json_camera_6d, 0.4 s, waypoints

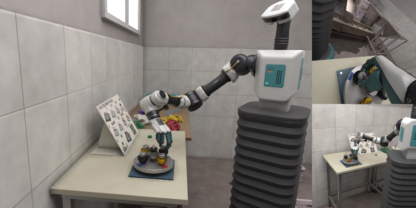R 37 205 1153, -2 98 19, 63 16 -76, 24, tips 16 28 124, 24 67 125, 6 67 125, -10 40 64, -21 39 58. Base. Camera 1379, 2 -98 -20
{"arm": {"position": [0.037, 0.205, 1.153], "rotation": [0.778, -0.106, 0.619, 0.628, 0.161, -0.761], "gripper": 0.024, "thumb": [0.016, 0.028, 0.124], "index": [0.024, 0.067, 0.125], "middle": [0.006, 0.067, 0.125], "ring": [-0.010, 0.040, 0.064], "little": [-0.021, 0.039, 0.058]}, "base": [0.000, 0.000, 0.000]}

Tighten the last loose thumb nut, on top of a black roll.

{"arm": {"position": [0.038, 0.206, 1.155], "rotation": [1.000, 0.022, -0.019, -0.023, 0.203, -0.979], "gripper": 0.008, "thumb": [0.015, 0.038, 0.122], "index": [0.023, 0.064, 0.124], "middle": [0.006, 0.063, 0.123], "ring": [-0.010, 0.040, 0.060], "little": [-0.020, 0.040, 0.055]}, "base": [0.000, 0.000, 0.001]}
